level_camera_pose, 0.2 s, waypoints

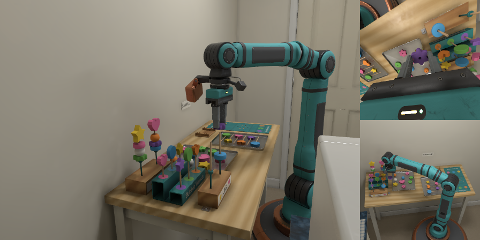R 128 214 834, -1 100 1, -59 0 -81, 38. Camera 413, -1 23 97, 100 4 0
R532553458499600501441500419038

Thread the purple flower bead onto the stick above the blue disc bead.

R528544445500600500421500438036
